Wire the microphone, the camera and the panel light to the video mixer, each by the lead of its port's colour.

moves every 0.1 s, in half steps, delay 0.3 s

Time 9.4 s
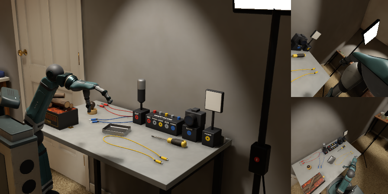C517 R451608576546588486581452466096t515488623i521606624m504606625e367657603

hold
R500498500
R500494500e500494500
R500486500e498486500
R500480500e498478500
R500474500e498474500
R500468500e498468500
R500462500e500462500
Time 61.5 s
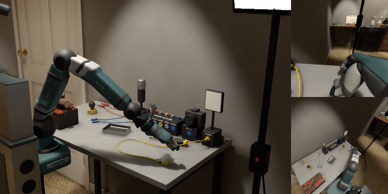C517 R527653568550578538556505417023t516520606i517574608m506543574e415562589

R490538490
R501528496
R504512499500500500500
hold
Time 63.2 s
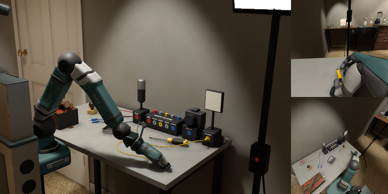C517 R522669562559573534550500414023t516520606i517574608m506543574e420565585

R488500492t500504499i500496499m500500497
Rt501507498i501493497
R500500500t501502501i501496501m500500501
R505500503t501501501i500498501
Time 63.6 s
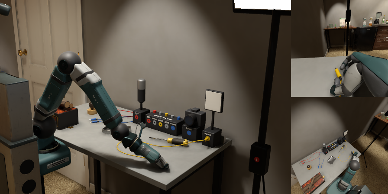C517 R520670561559573533549500413018t517524606i517570607m506543574e420565585

R507500505t500501501i500497502
R509500504500498500500t500502500
R507500505t500504500i500496500
R505500503t500504500
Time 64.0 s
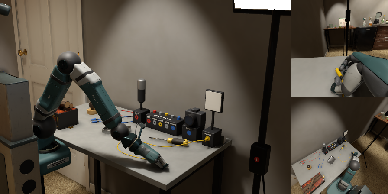C517 R520670561559573533549500413012t518527606i518566607m506543574e420565585

Rt500502499i500497498
R502500502t500504498i501494497m500500497
Rt501507497i502491496
Rm501500497
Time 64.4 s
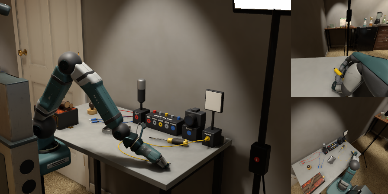C517 R521670562559574534550500413006t518531606i518562608m506543574e421565585

Ri501495499m501500497
Rm500500497
Rt500505498i500494498m500500497
Rt501506498i501493497m500500497
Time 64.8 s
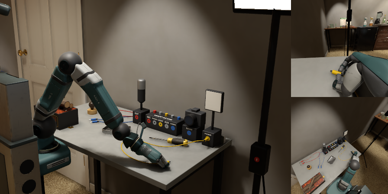C517 R522670562559573534550500414001t518535605i519557606m506543571e421565585

R500500500t500507498m500500497
Ri502492496m500500497
Rt501508497i501492496
R500498500t501509496i501491496m500501498
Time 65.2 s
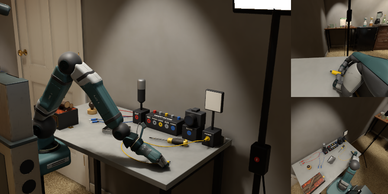C517 R521670562559573534550500414000t518535605i519557607m507543567e421565585

R500482502500500502500t501510495i501491495
R499464504m500501499
R490444521505498503500m500501499
R482430539507498505500
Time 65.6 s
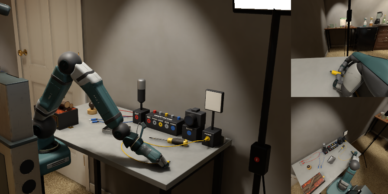C517 R521669562559574534550500414000t518535606i518557608m506544564e421565585

R473428555508496507500
R467432566508494507500
R465440577508492509500
R465446583508490509500
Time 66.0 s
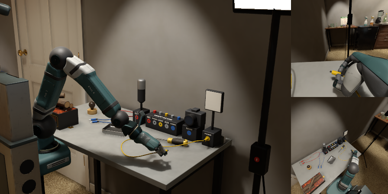C517 R519656567556574537551504414001t518535606i518557608m506545563e411561589

R463456588508488509500
R462466592508486509500
R464476598508484509500
R464486600508484509500
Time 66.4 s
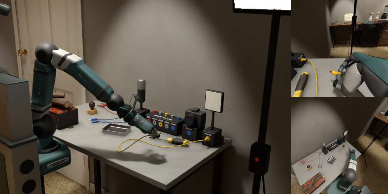C517 R510644583550574545556512418001t518535606i518557608m506545563e395556595

R467496603508482509500
R473506604506480509500
R486522605506480511500
R501538602506482511500
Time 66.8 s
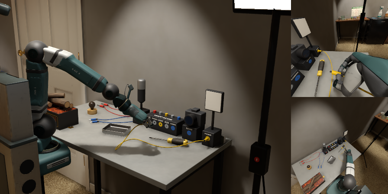C517 R502639603540574554564520425001t518535606i518557608m506545563e383556597

R520552592506486511500
R536562582504490509500
R545568576504492509500
R548564570504494509500t501509496i502490494
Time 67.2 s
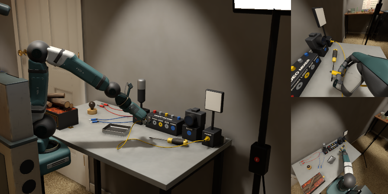C517 R499645624527575561571527435001t518535606i518557608m506545563e385556597

R540546555503496505500
R531528540502496502500
R522514528500496500500
R514508517
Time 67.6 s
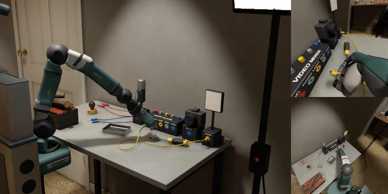C517 R508658638518575564572534440001t518535606i518557608m506545563e404558602

hold
hold
R500500500
hold
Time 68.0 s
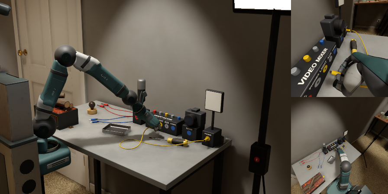C517 R512661644516575565573535442001t517535606i518557608m506545563e412561605

R500500500500500500500
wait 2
R505498505507504494500
R512498510512508489500
R510500510509506492500
R508500509
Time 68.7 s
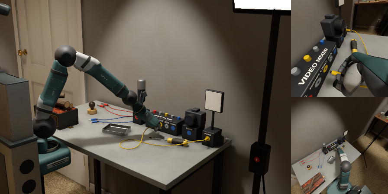C517 R512660644517574565573535441001t517535606i518557608m506545563e412561605

R508498507
R506500507
R506500507500500502500
R505500505
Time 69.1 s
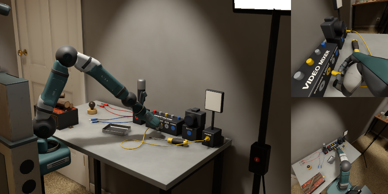C517 R515660646522570568573534441001t517535606i518557608m506545563e413561606

hold
hold
R503500503t502512494i503487491m500500501
R505500505t503520488i504481485
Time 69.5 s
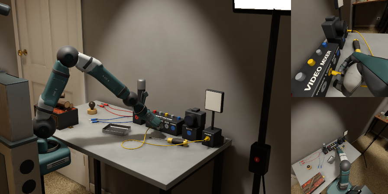C517 R515660647522570568572535441001t517535606i518557608m506545563e414562606

R506500507t504526482i506476479
R508500509
R508498510t504527482i506475479
R509500512500498498500m500500499
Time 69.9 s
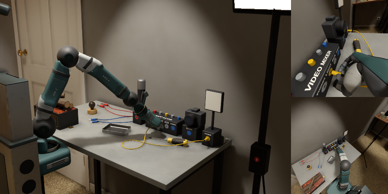C517 R516660647522570568572535441001t517535606i519557608m506545563e414562606

R511500512
R510500510
R511500512500498500500
R512502516t505527480i506475480
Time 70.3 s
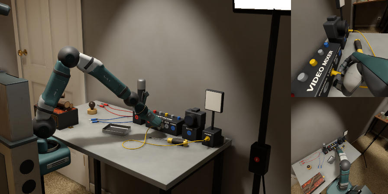C517 R517660649522570569573535441000t517536607i518557608m506545563e415562607

R514502516
R514502517
hold
hold
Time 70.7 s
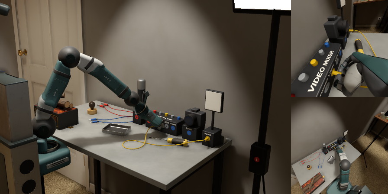C517 R517660649521570569573536442000t516536606i518557608m506545563e416563607

R508498509
hold
hold
R508498510
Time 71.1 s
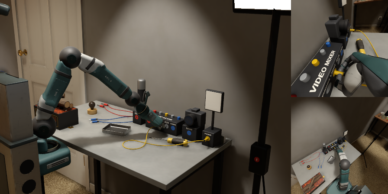C517 R518661650521569569573536442000t515537605i518557608m506545563e416563608

R509498512
hold
R511498514500498498500
hold
R512498516
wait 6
R514498517
hold
hold
hold
hold
hold
R506500509
R500500502500500500500t506519488i505479485
R498500500t502507497i502492496
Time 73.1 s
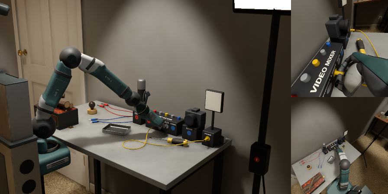C517 R518661651521569569573536442000t514537605i518558609m506545563e417563608

Rt500499500i500501500
Rt499496501i499503500
Rt499494501i499505499
R500502502t501491502i499508499m500499505
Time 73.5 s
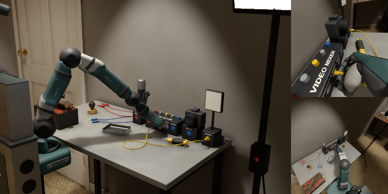C517 R518661650521569569573536442000t514537605i519558609m506545563e416563608

R500500500500500500500t503495500i499506499m500499506
Ri500502500m500500506
R500498500t502500500m500500506
R501486494t501500500i500499500m500500505
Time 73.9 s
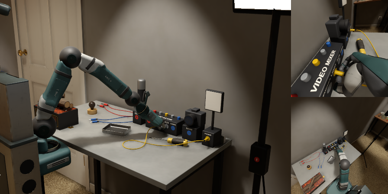C517 R518661651521569569573536442010t514529607i517565608m506544565e416563608

R501470485500502500500m500499505
R494454473496498499500t501500500
R482446463489494496500
R464450467485484495500
